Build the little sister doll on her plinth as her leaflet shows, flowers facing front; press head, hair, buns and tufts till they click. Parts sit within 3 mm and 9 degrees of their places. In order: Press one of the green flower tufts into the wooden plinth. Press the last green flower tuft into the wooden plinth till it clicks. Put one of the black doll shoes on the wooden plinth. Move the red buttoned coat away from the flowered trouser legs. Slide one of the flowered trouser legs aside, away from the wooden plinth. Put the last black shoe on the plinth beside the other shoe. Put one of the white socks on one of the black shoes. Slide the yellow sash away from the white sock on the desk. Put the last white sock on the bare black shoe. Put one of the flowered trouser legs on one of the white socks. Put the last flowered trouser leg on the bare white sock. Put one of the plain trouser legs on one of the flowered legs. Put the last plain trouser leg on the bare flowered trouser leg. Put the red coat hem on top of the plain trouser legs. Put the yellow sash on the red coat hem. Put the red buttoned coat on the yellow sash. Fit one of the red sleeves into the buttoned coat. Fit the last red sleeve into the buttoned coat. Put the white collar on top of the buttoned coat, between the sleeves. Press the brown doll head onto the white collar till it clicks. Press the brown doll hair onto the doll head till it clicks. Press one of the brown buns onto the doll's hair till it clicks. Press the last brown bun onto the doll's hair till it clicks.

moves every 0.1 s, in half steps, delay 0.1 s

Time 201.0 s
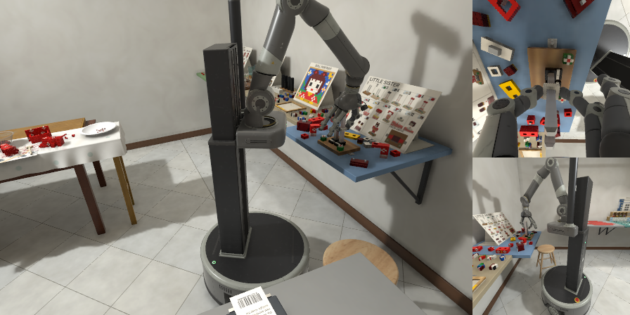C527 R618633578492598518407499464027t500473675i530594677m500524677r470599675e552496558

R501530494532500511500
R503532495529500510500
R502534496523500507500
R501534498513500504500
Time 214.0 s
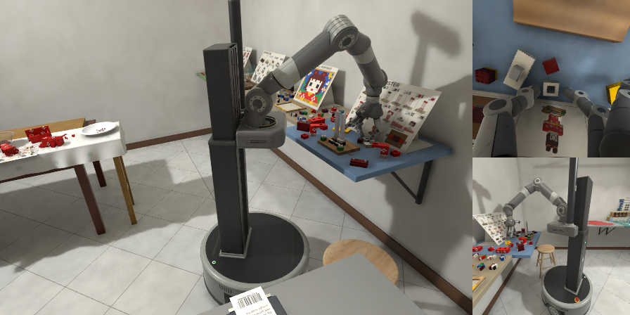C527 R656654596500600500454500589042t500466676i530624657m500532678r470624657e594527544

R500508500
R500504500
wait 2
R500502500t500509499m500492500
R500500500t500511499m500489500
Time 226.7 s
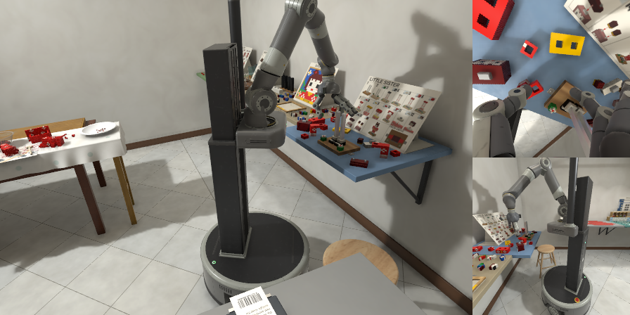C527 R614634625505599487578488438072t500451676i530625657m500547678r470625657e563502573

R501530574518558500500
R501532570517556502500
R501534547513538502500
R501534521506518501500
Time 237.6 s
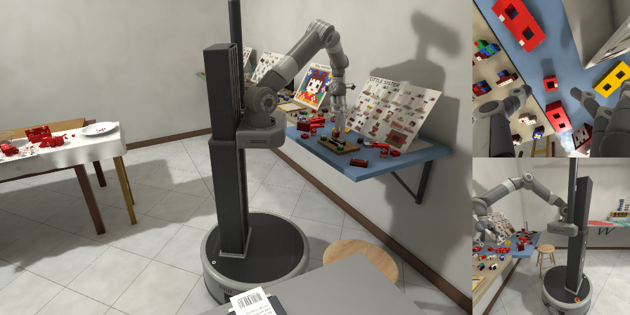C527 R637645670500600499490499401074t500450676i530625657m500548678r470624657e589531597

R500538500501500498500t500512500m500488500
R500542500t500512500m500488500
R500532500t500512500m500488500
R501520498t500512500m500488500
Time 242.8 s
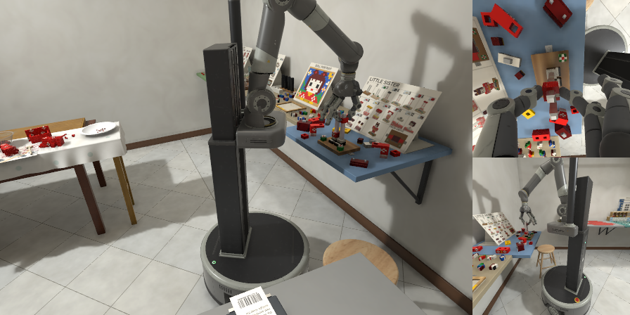C527 R618622578500600503402501481027t500473675i530594676m500524678r470595676e541493561

R501536494532500507500
R501536494535500506500
R501536494535500506500
R501536494535500506500
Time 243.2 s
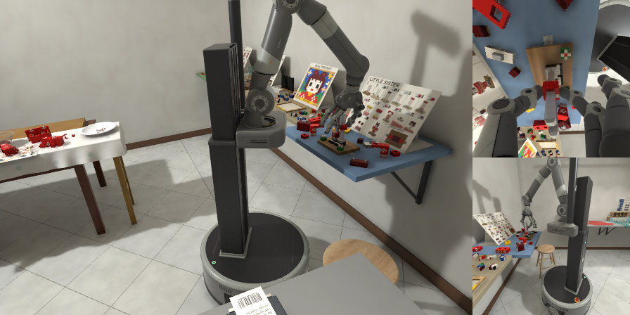C527 R618630578496597525402501481027t500474675i530595676m500524678r470595676e549496556

R501536494531500504500
R502536496519500503500
R501534498
R500526500
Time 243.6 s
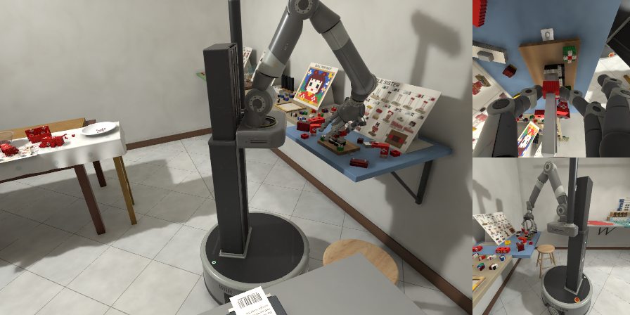C527 R618638577492589544402501481026t500474675i530594676m500523678r470595676e561500549

R500518500
R500510500
hold
hold
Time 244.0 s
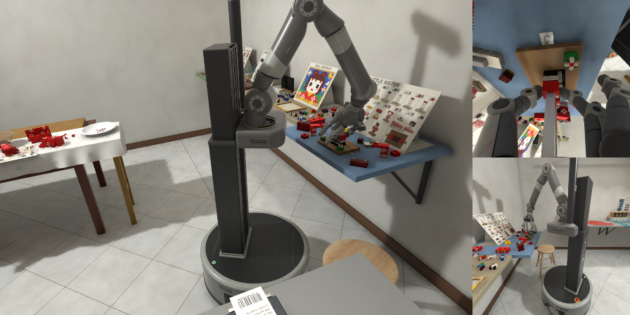C527 R618643577492589545402501481026t500474675i530594676m500523678r470595676e564502547

Rt500506498m500490497
Rt500502499m500497499
Rt500499500m500501500
Rt500498500m500502500
Rt500497500m500503500
Rt500496500m500504500
Rt500488500i500513493m500512500r500514493
Rt500480500i500520489m500520500r500520489
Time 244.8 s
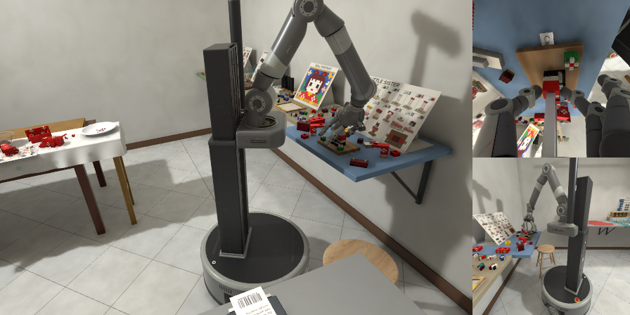C527 R618643577492589545402501481035t500469675i530595676m500528678r470595676e564502547

Ri500518490r500522486
Ri500517489m500511500r500515489
Rt500495500i500511492r500510492
Ri500508494r500507495
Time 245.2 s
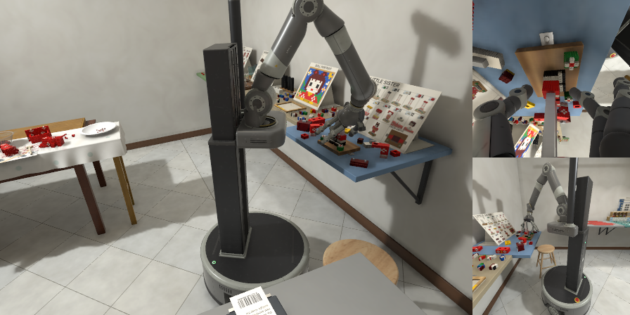C527 R618643577492589545402501481071t500452675i530619662m500546678r470619662e564502547

Ri500503497
hold
R500498500
R500484500r500502498
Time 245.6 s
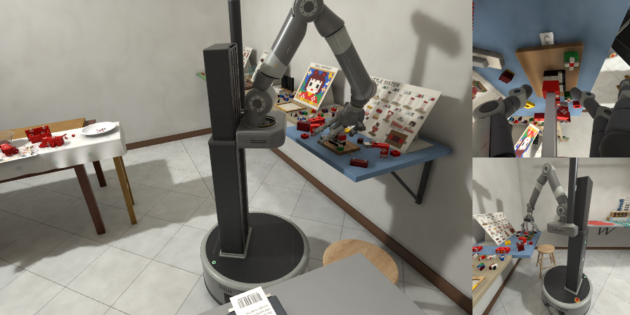C527 R618643577492589545402501481073t500451676i530624658m500547678r470623659e564502547

R499464502501496498500r500502498
R495440511500482491500
R488422521500464482500
R482418531499448475500r500503497
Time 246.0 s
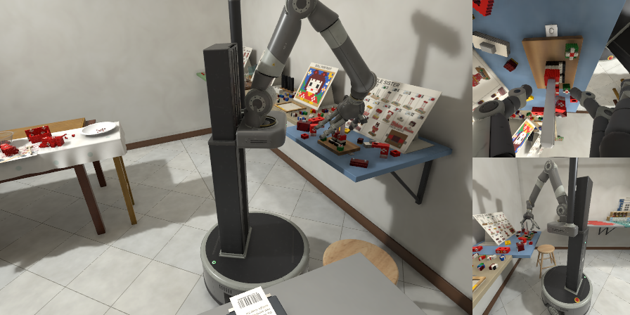C527 R617633579493590544404506471073t500451676i530624657m500547678r470622659e558499550

R481422535501438471500
R482428536501434471500
R483434534501434471500
R485444530500434473500
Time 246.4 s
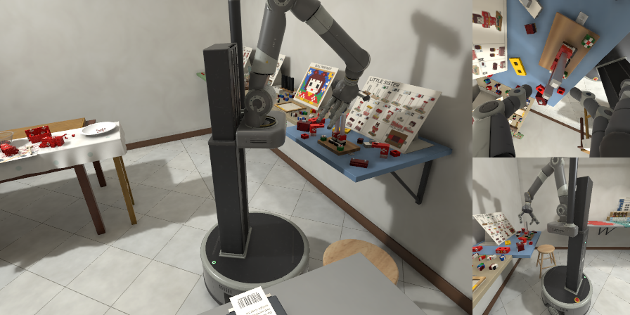C527 R613616586493592540431525432073t500451676i530624657m500547678r470622659e541493556

R488454525500434473500
R490464520502434474500
R492470516501434476500
R493478514501434476500
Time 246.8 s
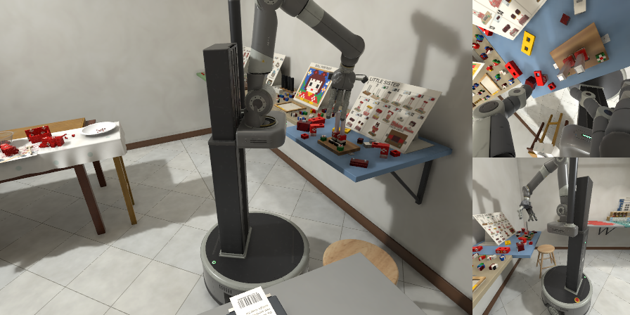C527 R611606591494593536480534408073t500451676i530624657m500547678r470622659e531492560

R494484513501434476500
R494488508500434478500
R496492507498434477500
R497496505498432477500
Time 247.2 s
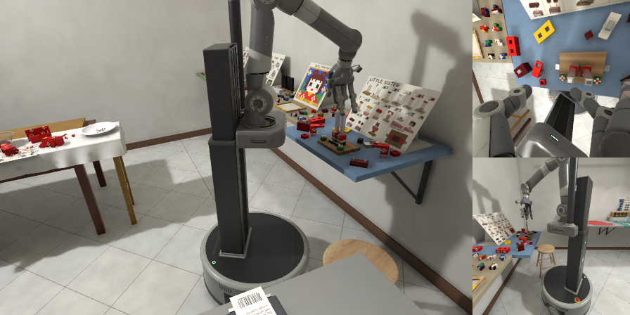C527 R609603593494595532533532411073t500451676i530624657m500547678r470622659e527491561

R498498504500432478500
R499500502499434479500
R499504502499434479500
R498506504499432479500
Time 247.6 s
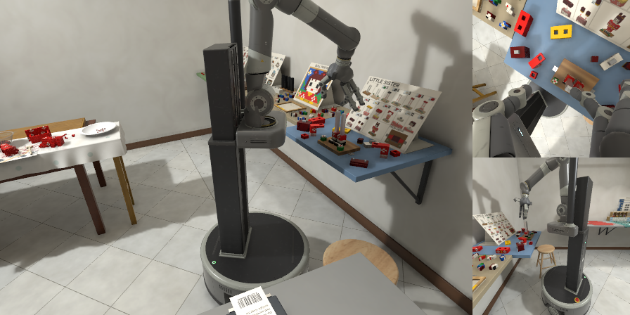C527 R609603594494596528578522441073t500451676i530624657m500547678r470622659e526491562

R497508501498432481500
R495510502498432481500
R493512505497432483500
R492514507497432483500
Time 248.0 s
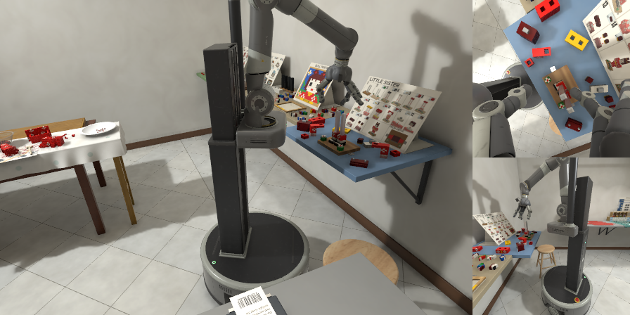C527 R608605595495597524599508489073t500451676i530624657m500547678r470622659e526491562

R489518508497430483500
R487522509496430485500
R485524513496432485500
R481526515497432487500
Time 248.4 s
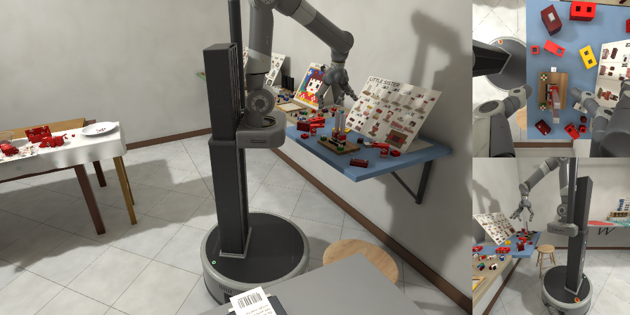C527 R606609597496598519591496542073t500451676i530624657m500547678r470622659e526491562

R479528516497432487500
R477534520495430487500
R473538523495430488500
R470542525495432488500
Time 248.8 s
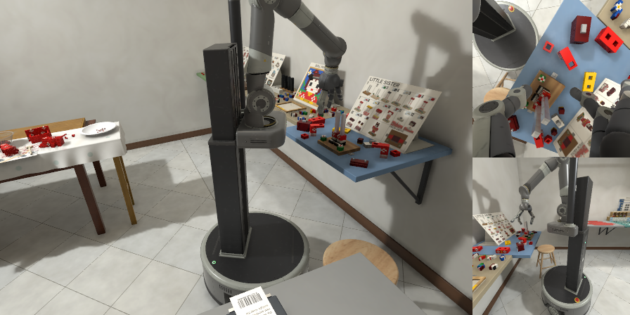C527 R601616601497599514556490583073t500451676i530624657m500547678r470622659e527491563

R464548527495432488500
R460552532494430490500
R459554533495430493500
R459556533494430495500
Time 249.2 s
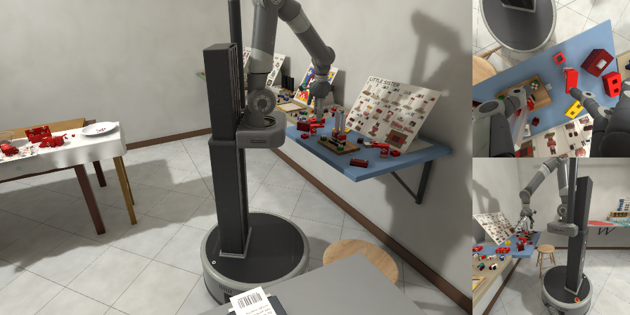C527 R593627607498600508504493600073t500451676i530624657m500547678r470622659e531492564

R458556535494430495500
R459556533494434495500
R463554529494440495500e556514514
R475546519496460498500e552514512
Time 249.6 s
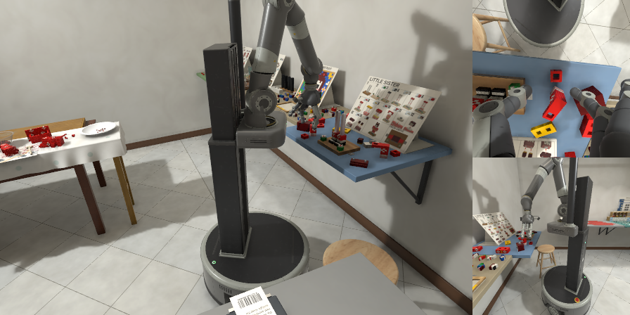C527 R584640614499600501453499588073t500451676i530624657m500547678r470622659e541494567

R488536510500482500500
R496522504501494498500
hold
hold
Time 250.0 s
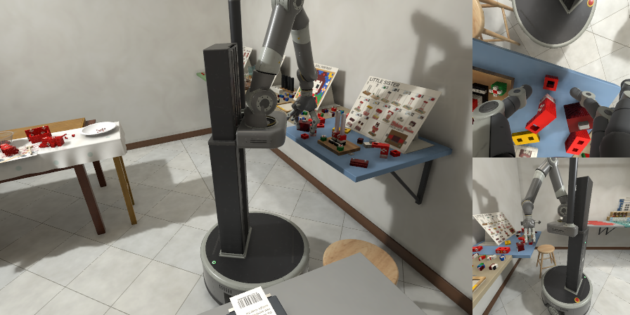C527 R582647617500600500441500581073t500451676i530624657m500547678r470622659e550496570

hold
hold
hold
R501518498t500508500m500492500r500502498
R501536498499500502500t500512500m500488500
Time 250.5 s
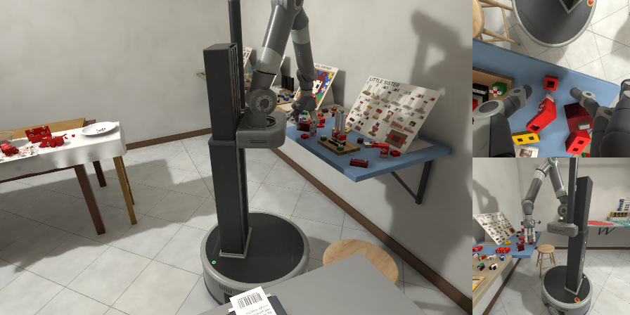C527 R582647617501600500442500581073t500451676i530624657m500547678r470622659e550496570

R500538500t500512500m500488500
R500530500t500512500m500488500r500503497
R498518499t500512500m500488500
R500508500t500512500m500487500
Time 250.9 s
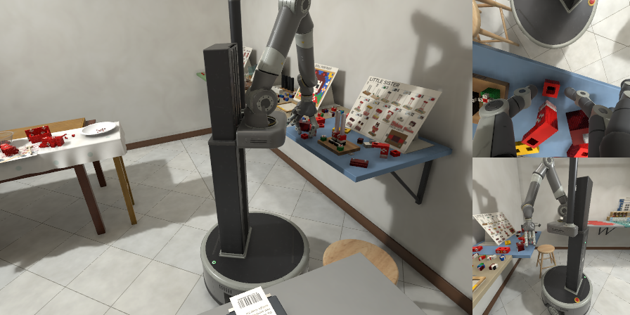C527 R582654616499600500442500581048t500463676i530624657m500535678r470621660e557500573

Rt500512500m500489500
Rt500503500i500499501m500495499r500503497
Rt500504499i500495504m500492497r500501499
Rt500507497i500493506m500486494r500496503
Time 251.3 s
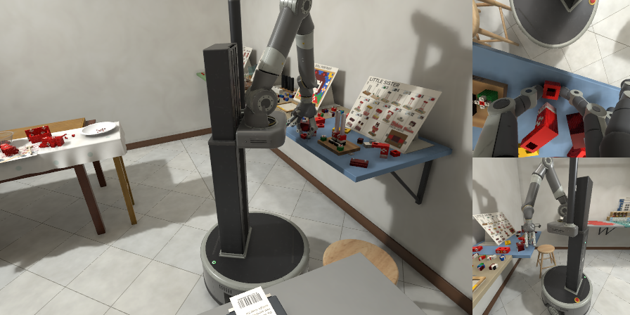C527 R582655616500600500442500581028t500473676i530624657m500525679r470621661e558500574

Ri500492506m500487495r500494505
Rt500510497i500492506m500486496r500493505
Ri500492506m500487496r500495503
Ri500492505r500496503
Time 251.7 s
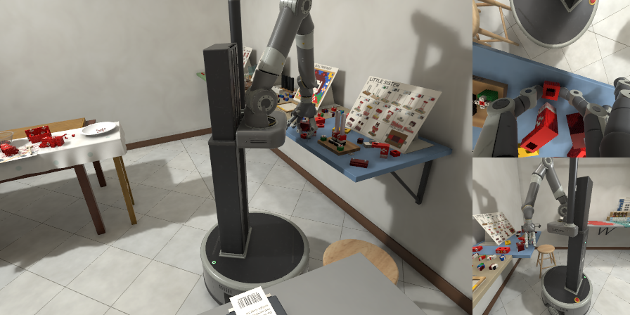C527 R582655616500600500442500581027t500473676i530615664m500523678r470613667e558500574

R500492500i500492505r500494504
R500482500i500492505r500494504
R500464500500502500500i500492505r500498501
R502448496500508500500i500492505r500499500
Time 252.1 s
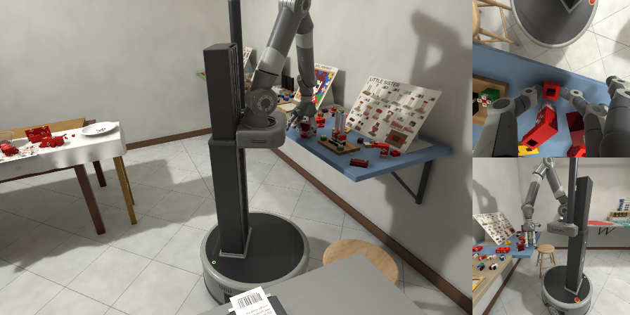C527 R582653616500600500441500581026t500473676i530606671m500523678r470606671e557499573

R510448489500528500500i500493503r500499500
R519456480500550500500r500496502
R525462477499562502500i500497501r500495503
R528462476499564502500
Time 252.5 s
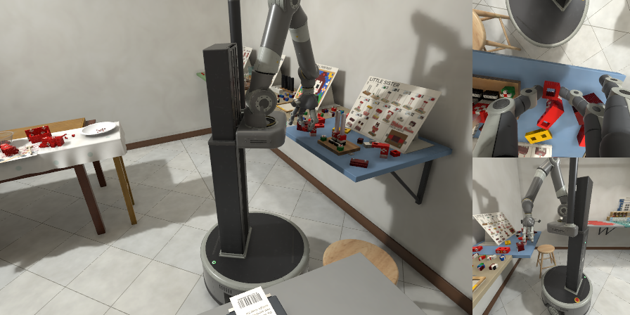C527 R584643614500600500460500592026t500473676i530597675m500523678r470604672e545495568

R530454475500564500500
R534442472500564500500
R539428470499564502500
R545418467499562502500
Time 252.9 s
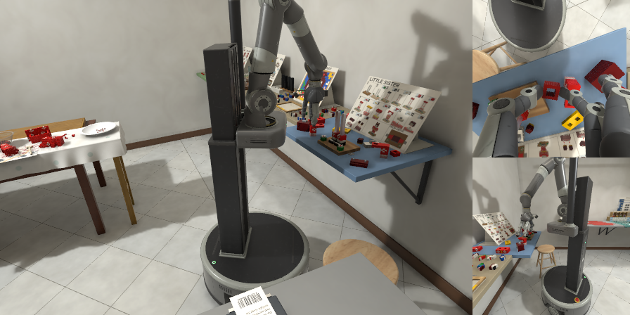C527 R590632608500600500509500600026t500473676i530596676m500523678r470600675e536493565

R550416462498562499500
R554418458498562499500
R559428453499564502500
R561442448499564502500
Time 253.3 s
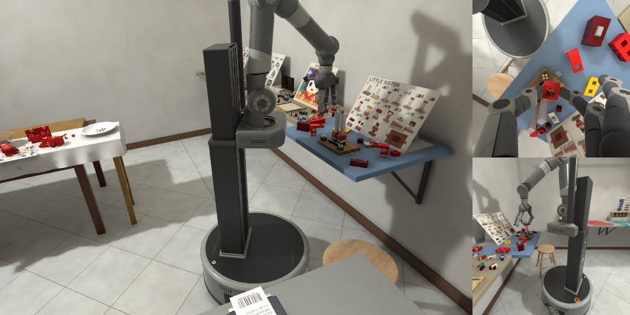C527 R601614600500600501554499584026t500473676i530596676m500523678r470600675e526491563

R558460446497558501500
R550480453498550499500
R532506471498530499500
R511526492
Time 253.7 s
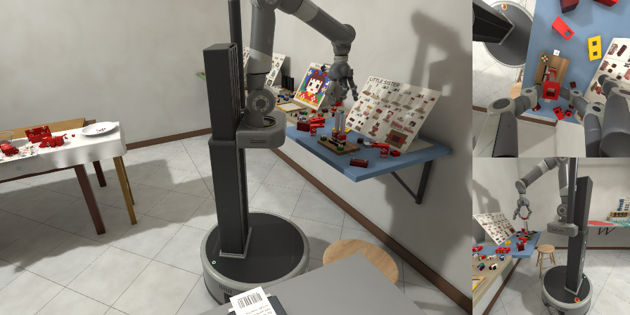C527 R613604589500600500585500552026t500473676i530596676m500523678r470600675e529492562

R500522500
hold
R498500499500500500500
hold
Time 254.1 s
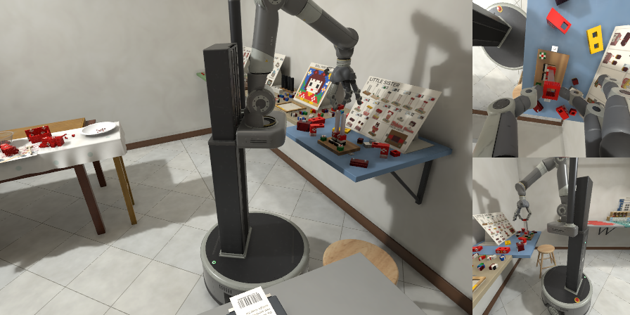C527 R615608588500600500587500549026t500473676i530596676m500523678r470600675e532492562

hold
R500504500500504500500
R498508499500506500500
R498512499
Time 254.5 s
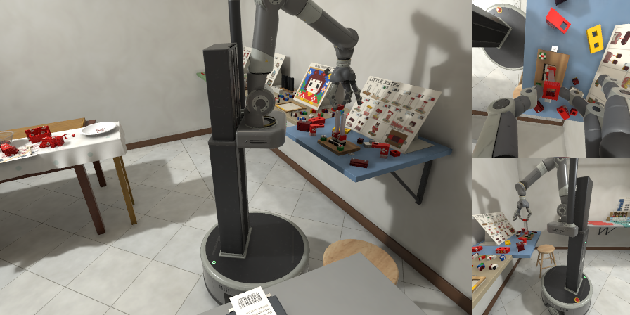C527 R615609588499600500588500547026t500473676i530596676m500523678r470600675e532492562

R500516500
R499518502
R499520502
R500530500
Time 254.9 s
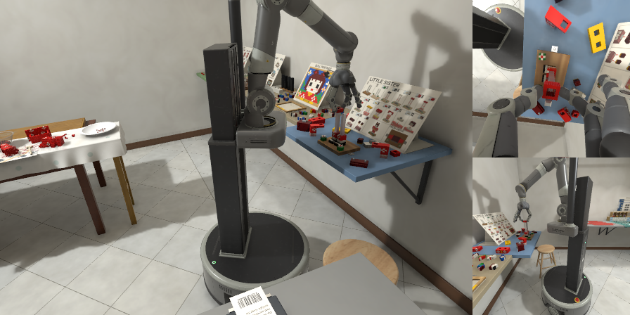C527 R614612588499600500589501546026t500473676i530596676m500523678r470600675e534492562

R500544500
R500554500
R500558500
R500560500501500498500
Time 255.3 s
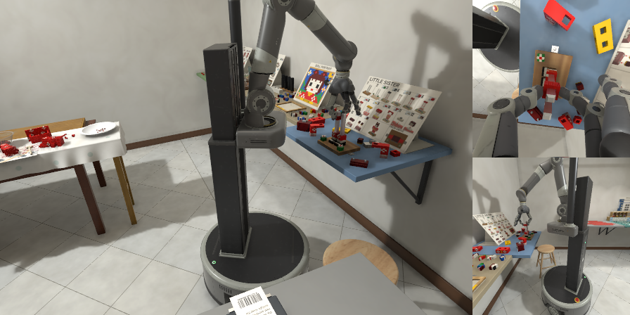C527 R614622588499600500589501546026t500473676i530596676m500523678r470600675e540493562

R500558500
R498548499
R500536500
R500522500
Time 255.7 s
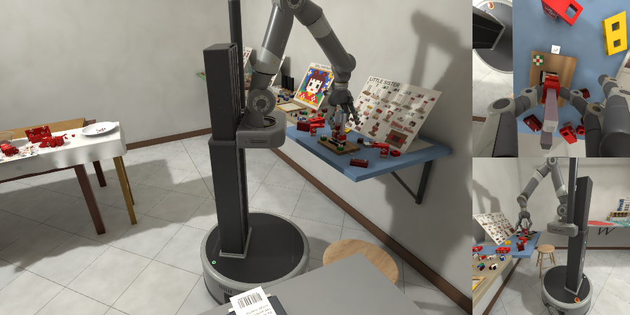C527 R614634588500600500589500546026t500473676i530596676m500523678r470600675e549495561

R500514500
R500508500
hold
hold
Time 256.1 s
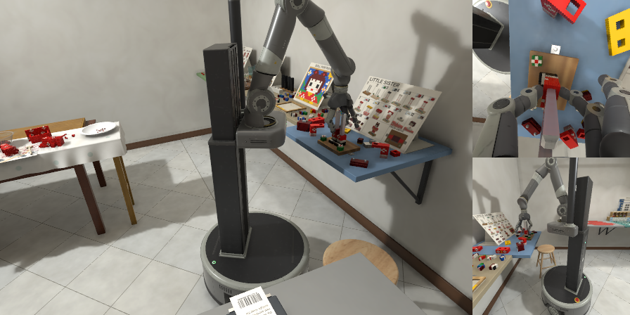C527 R615637588500600500589500546026t500473676i530596676m500523678r470600675e552496561

hold
Rt500505498m500493498
Rt500499500m500499500
Rt500498500m500501500
Rt500497500m500503500
Rt500497500m500504500
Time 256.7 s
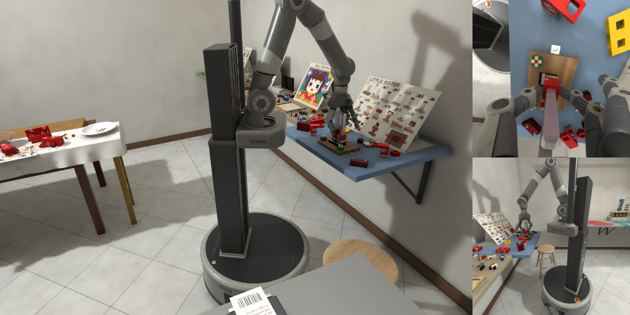C527 R615637588500600500589500546030t500471676i530596676m500525678r470600675e552496561

Rt500492500i500508496m500508500r500507496
Rt500487500i500517491m500514500r500514491
Ri500517490r500518488
Ri500516489r500516488
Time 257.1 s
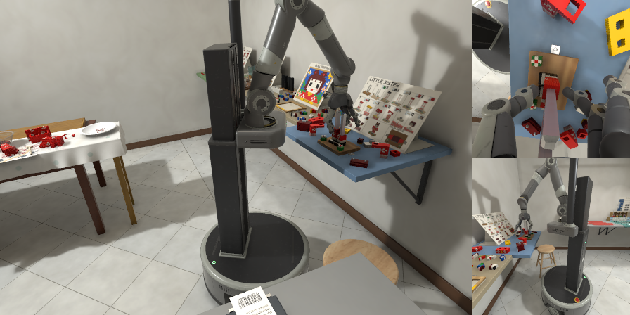C527 R615637588500600500589500546050t500462676i530607670m500535678r470609669e552496561

Ri500513490r500511491
Ri500510492r500507494
Ri500506495
hold
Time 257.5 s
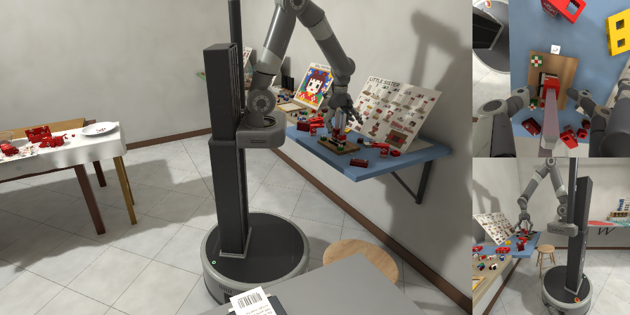C527 R615637588500600500589500546059t500458676i530622659m500540678r470623658e552496561

hold
R500492500i500501499
R500478500
R502456492500504500500
R505434480500510500500
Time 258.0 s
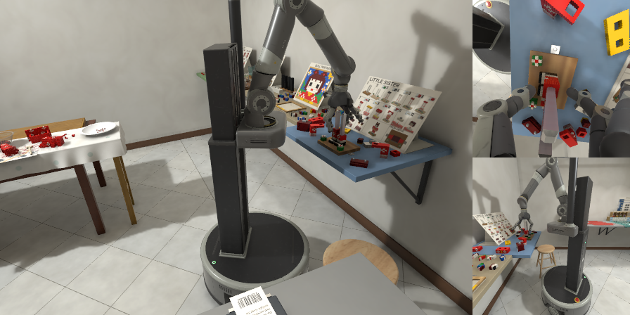C527 R615635588500600500589500546059t500457676i530624657m500540678r470624657e550496561

R511422463500518500500
R516420450500524500500
R529434441499534502500
R547452436499544502500
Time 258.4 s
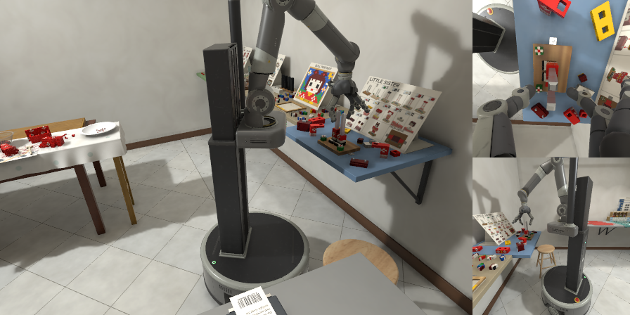C527 R617619581501600500594499535059t500457676i530624657m500540678r470624657e538493561

R564478438499554502500
R577504442499560502500
R588526448500564500500
R596542454500568500500
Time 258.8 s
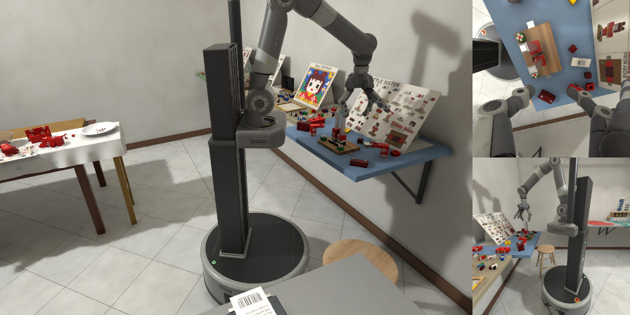C527 R630613567500600500600500496059t500457676i530624657m500540678r470624657e545494558

R600552456498570499500
R600556456498568499500
R597556452499568497500
R595556451497570496500
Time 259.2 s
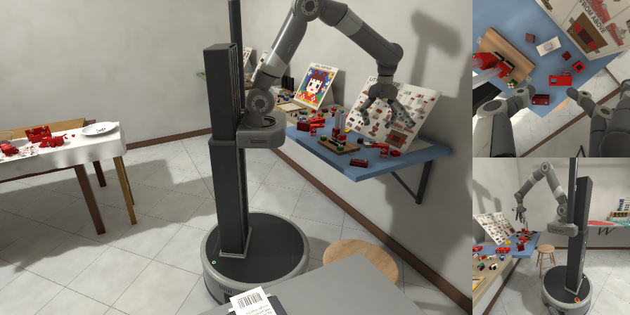C527 R651624557498600500584502446059t500457676i530624657m500540678r470624657e568503554

R589554450496568494500
R581550449495562493500
R559544458495546493500
R531540477496524494500
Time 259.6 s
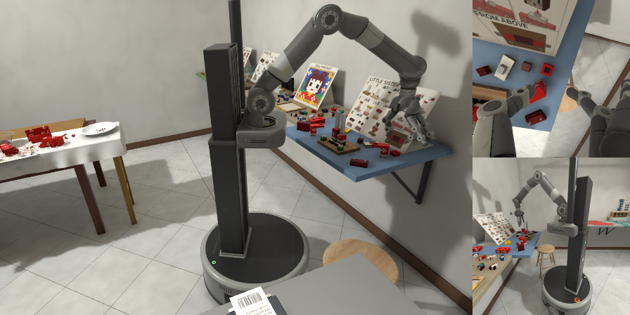C527 R670635546499600498547499411059t500457676i530624657m500540678r470624657e586516554

R512528495497508496500
R502512501499502497500
hold
hold
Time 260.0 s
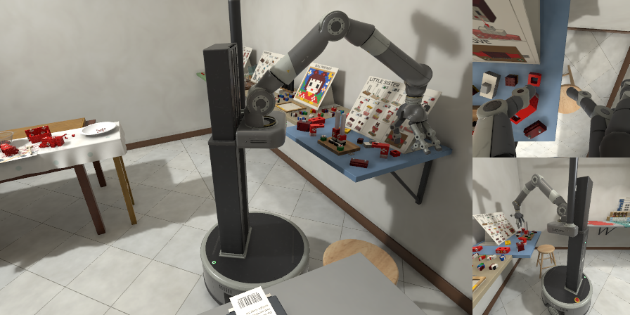C527 R675641543501600497536497407059t500457676i530624657m500540678r470624657e590521554

R500500500
R503508499
R502520496
R502528496
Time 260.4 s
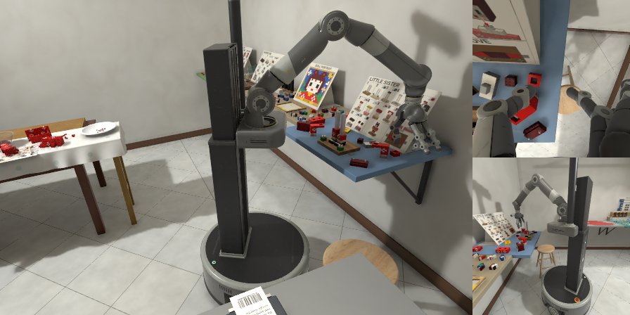C527 R675642543501600497536497407059t500457676i530624657m500540678r470624657e590521554

R500532500
R500530500
R500524500
R498518499
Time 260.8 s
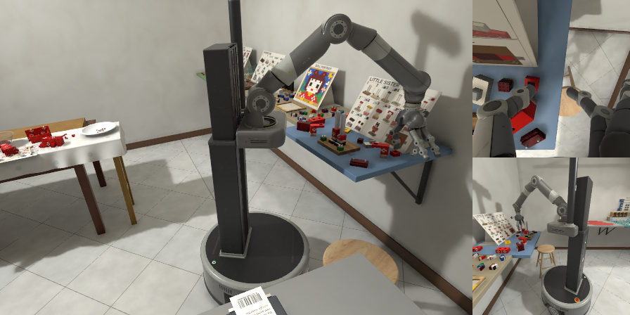C527 R675649542501600497536497407059t500457676i530624657m500540678r470624657e593524554

R500512500
R500506500
R500502500
hold
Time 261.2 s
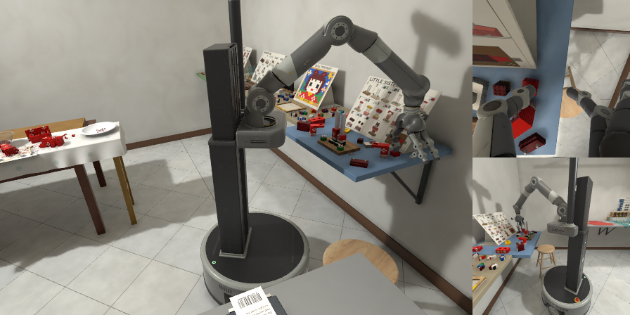C527 R675652542501600497536497407059t500457676i530624657m500540678r470624657e594525553

hold
R500500496
R503500490
R504500482
R504500478
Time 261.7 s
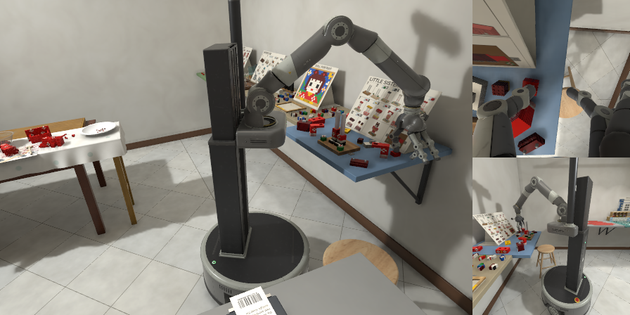C527 R675652541501600497536497407059t500457676i530624657m500540678r470624657e594525553

R505500476
R504500478
R503502484
R503500490
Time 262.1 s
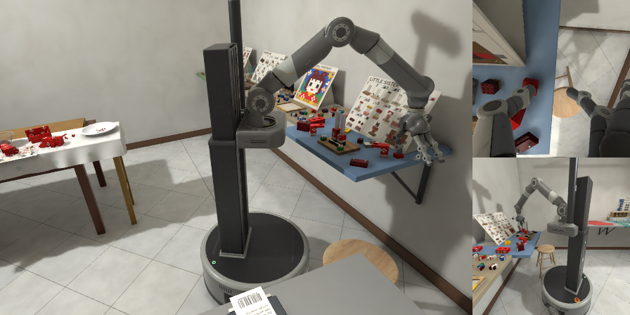C527 R676652536501600497536497407059t500457676i530624657m500540678r470624657e595526551

R503500495
R501498498
R500492500
R500486500
